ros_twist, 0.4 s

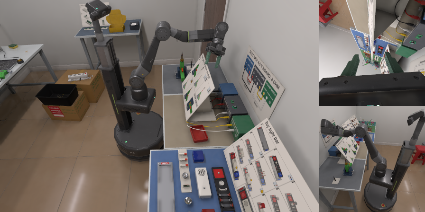R 614 -106 1109, -14 -74 -66, 85 25 -46, 61. Base. Camera 562 -1129 1699, -21 70 -68, 97 23 -6

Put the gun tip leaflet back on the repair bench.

twist: {linear: {x: -0.089, y: -0.019, z: 0.135}, angular: {x: 0.34, y: -0.31, z: 0.31}}
gripper: {position: 0.066}
cmd_vel: {linear: {x: 0.000, y: 0.000}, angular: {z: 0.000}}
